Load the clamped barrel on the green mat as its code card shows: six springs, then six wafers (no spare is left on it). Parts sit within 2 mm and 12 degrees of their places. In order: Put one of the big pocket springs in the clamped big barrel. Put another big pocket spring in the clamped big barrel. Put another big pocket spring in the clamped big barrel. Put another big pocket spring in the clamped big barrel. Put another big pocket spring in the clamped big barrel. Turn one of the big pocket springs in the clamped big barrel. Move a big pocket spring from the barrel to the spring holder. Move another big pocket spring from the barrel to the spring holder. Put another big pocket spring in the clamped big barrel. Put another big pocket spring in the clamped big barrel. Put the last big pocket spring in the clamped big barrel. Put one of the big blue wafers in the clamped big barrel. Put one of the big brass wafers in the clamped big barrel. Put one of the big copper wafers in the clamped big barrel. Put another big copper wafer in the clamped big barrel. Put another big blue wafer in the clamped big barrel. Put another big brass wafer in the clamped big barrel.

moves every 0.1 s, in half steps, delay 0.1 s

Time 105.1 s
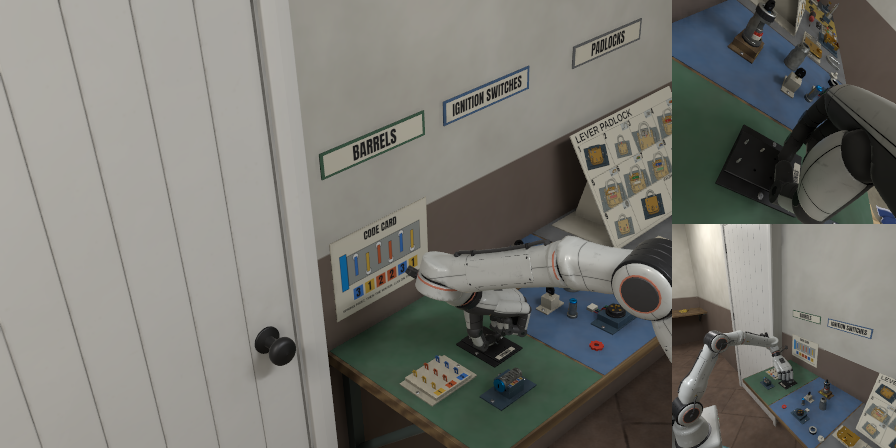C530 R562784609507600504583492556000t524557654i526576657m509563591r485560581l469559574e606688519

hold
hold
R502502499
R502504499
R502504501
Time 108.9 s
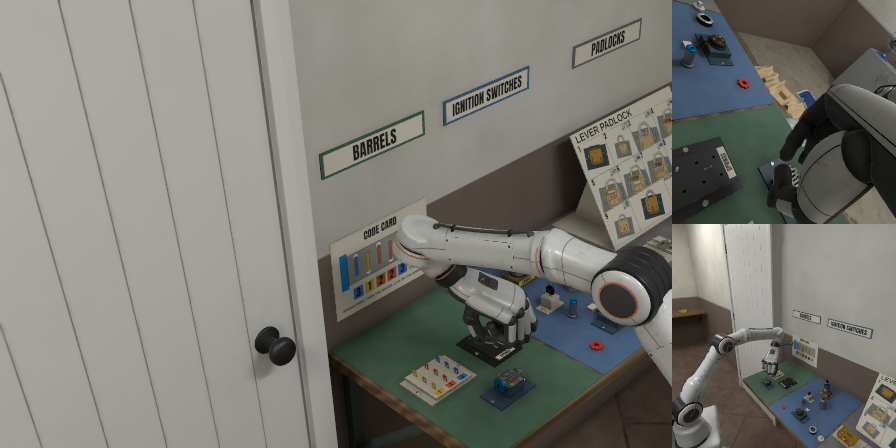C530 R562769588507600498596492474000t524552655i526581657m509562605r486557594l470556584e600695525

hold
hold
hold
R504500495499506502500t500501500
R503500490501512504500
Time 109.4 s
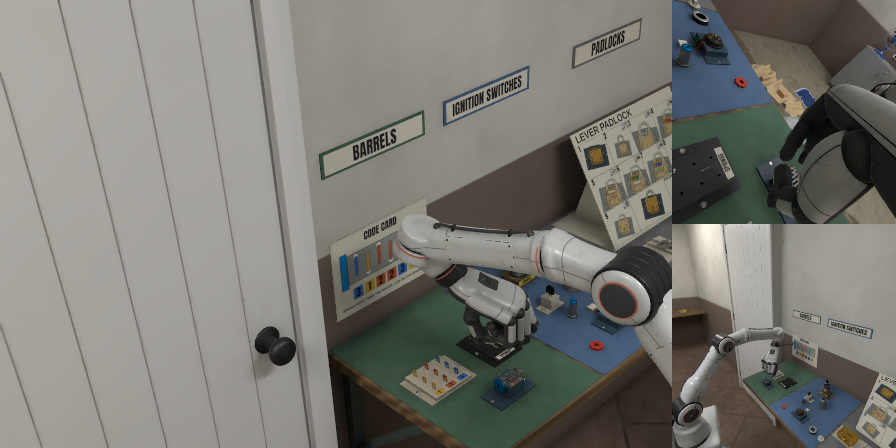C530 R562769588507600497596492473000t524552655i526581657m509562605r486557594l470556584e600695525

R503500484504518507500
R504502478506524508500
R506502475505530510500
R504504472505534512500
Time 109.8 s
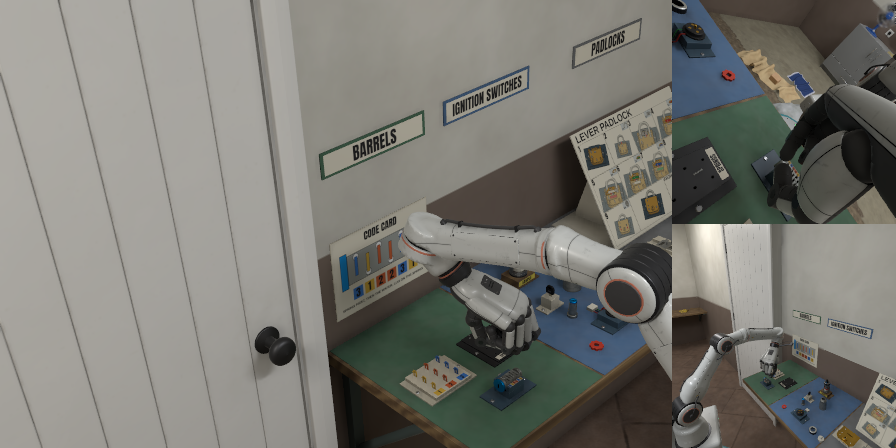C530 R562770584502600500590498458000t525553655i526581657m509562605r486557594l470556584e604692523

R505502470506536514500
R503502470505534512500
R503502476503532509500
R501502482500530506500
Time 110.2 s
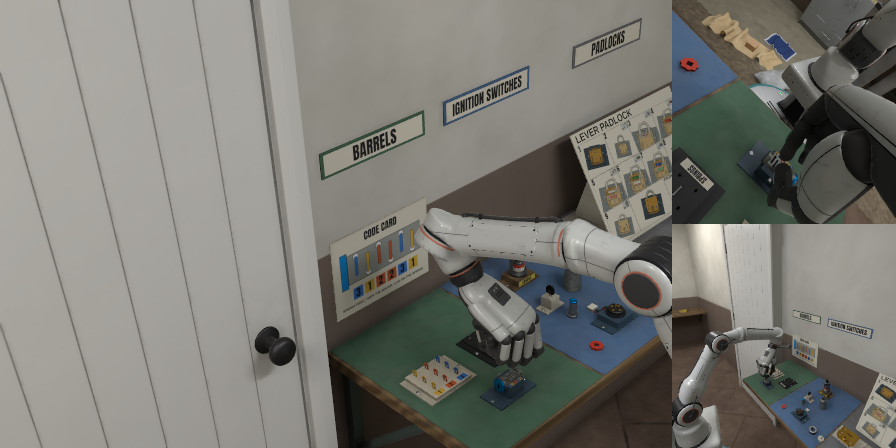C530 R561771579495600505578507438000t525553655i526581657m509562605r486557594l470556584e608688521

R502502486496530501500
R500502492490530497500
R499506496487530494500
R499506496487532494500
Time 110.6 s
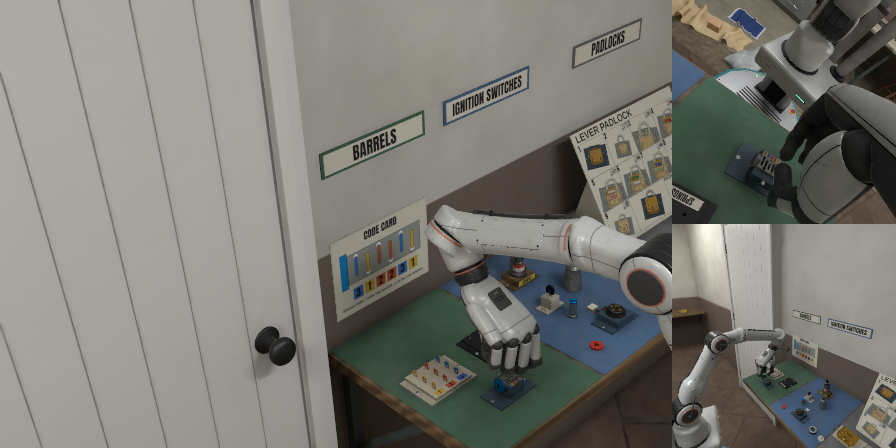C530 R561772576495600504561506421000t524553655i526581657m509562605r486557594l470556584e609688522

R497506495487532494500
R499504496487530494500
R501504496489526495500
R501506496493522496500
